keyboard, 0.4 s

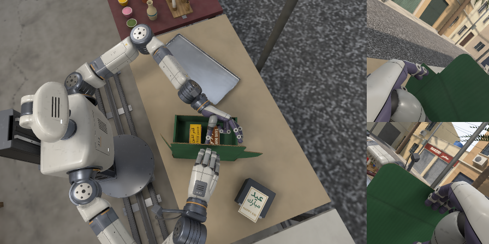R 29 733 108, 17 79 59, 21 -61 76, 64, tips 15 7 124, 21 86 126, 4 87 125, -12 87 122, -27 89 109. L 110 782 192, 8 23 -97, -100 3 -7, 96, tips 15 13 123, 24 -106 124, 6 -106 125, -10 -40 66, -22 -39 60. Base. Camera 1029, -4 95 32, 100 4 0

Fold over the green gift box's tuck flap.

R> d1 r3 w30 k3 j1 L> r1 s2
